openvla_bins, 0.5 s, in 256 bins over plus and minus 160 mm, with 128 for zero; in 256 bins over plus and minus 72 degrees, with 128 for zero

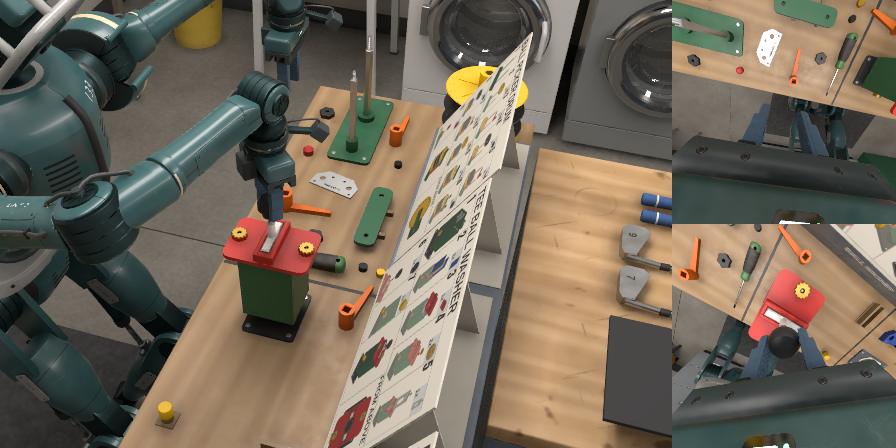R -107 -32 1273, -1 72 69, 47 62 -63, 38. L -88 -269 1486, -1 72 70, -30 67 -69, 39. Base. Camera 1137, 1 -72 -69

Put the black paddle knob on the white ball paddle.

128 135 135 128 129 127 0 128 128 128 128 128 128 91 128 128 128
